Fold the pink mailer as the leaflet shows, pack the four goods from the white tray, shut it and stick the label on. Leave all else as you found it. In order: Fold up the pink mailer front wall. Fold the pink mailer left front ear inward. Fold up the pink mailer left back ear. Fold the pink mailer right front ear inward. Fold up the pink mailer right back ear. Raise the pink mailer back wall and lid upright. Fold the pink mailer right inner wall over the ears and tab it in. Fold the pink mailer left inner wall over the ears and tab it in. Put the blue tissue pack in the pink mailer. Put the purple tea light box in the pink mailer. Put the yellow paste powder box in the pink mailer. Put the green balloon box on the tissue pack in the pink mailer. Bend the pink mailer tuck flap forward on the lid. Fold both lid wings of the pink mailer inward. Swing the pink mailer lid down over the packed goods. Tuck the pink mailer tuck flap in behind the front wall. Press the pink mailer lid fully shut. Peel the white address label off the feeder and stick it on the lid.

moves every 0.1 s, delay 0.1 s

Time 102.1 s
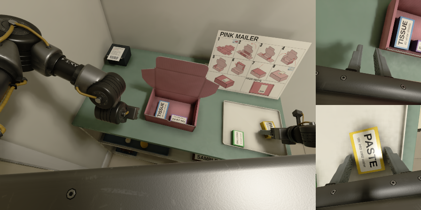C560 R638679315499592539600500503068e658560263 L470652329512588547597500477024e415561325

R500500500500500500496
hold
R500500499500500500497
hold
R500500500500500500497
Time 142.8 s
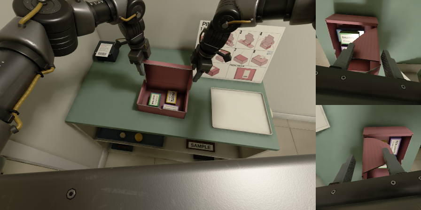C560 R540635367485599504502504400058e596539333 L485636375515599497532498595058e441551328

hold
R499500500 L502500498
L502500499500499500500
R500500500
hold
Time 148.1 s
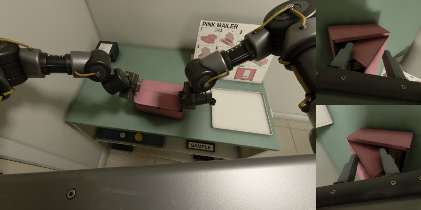C561 R531654350495585552495552415047e580557336 L475652359523585547525448582064e401569318

L480487514492498498460
L490480521485497496460
L505478523482496495460
L519482520482496495460
L534490512485496497500e541489516
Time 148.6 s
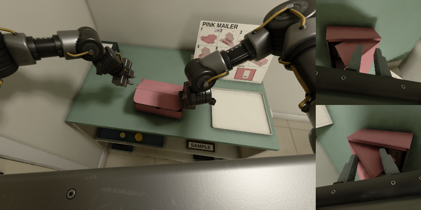C560 R532654350496585552495552415047e580557337 L471644367527591531519464591018e398562319

L545499505489498499500e550494516
L552506500491498500500
L553509498492498500500
L545511495494499500500
L532514492495499500500
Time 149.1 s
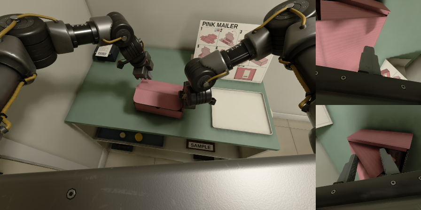C560 R531654350495585552495552415047e580556337 L493644369528595515515481597000e422560326

L515516490
R500500500500501500516 L504516489
R501499499 L498511492
R503497498
R506495497
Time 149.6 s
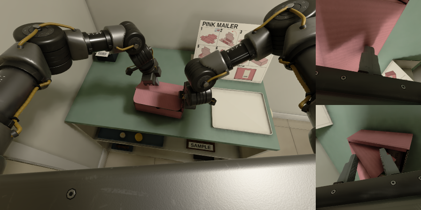C560 R532653350496585552494552415047e580556337 L499650365528595512514484598000e430565326

R510494496500501500460
R516495490498501500460
R520497483496501501460
R516496469490500503460e524491495
R507493457484501505460e519486496
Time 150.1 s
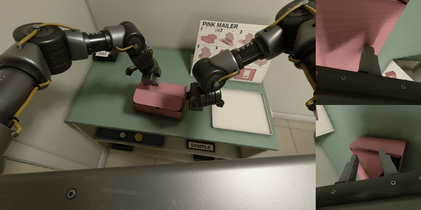C560 R539651345496587549493548413036e586554336 L499651365528595512514484598000e430565326

R499491450480501506471
R497491451480501505500
R498494466487500504500
R499497485494500502500
R499500497
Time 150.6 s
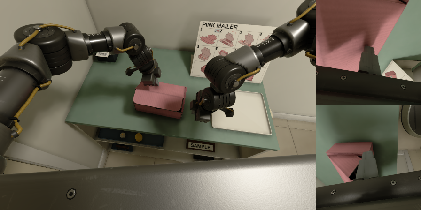C560 R539648325489596525489523403000e594550334 L499651365528595512514484598000e430566326

hold
hold
hold
hold
R483499490494503502500
R466498482487505504500
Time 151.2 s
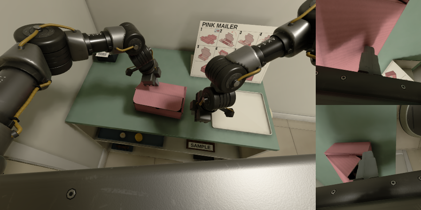C560 R539648325489597524489522403000e594550334 L499651365528595512514484598000e430566326

R453498482485505505500
R451499490487504505500e471501508
R450501499490502505500e470504506
R449503508492501505500e468506504
R448504512494501504500
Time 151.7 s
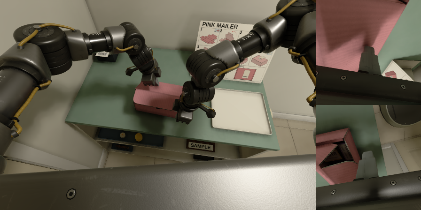C560 R519648319483598505481502402000e581551337 L499651365528595512514484598000e430566326

R450505513494501503500
R468503514 L498503501500501500500
R488502514499500502500 L497504501500502500500
R502502513 L497504501500502500500
R505503512
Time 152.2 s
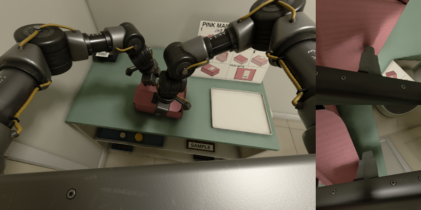C560 R500649325479598497480493402000e569554338 L499652365528595512515484598000e430566326

R504507511503501499500
R502511511506501498500
R502515512508502498500
R502515514509502498500
R503515516509502498500
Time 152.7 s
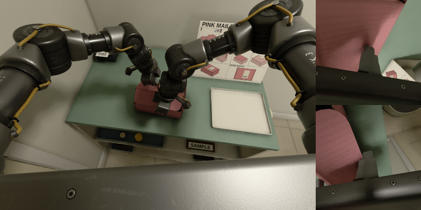C560 R501654330480598503480499402000e569557338 L498651366529595512516483597000e430566326

R504514518510502498500e494505500
R504512520510502498500e493503500
R505510521509503498500
R505506521508502498500
R505503521508502498500
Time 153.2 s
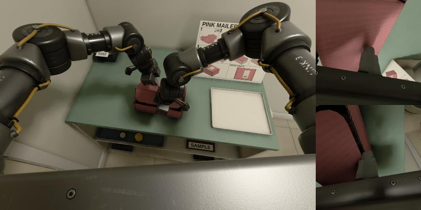C560 R503660337483597517477513404000e566560338 L498651366529595512516483597000e429566326

R505500514508500498500 L498506497
R503498507507498498500 L498509494
R502498502506498498500 L497512493
R501497500506500498500 L497514493
R500497498506501499500 L497515493
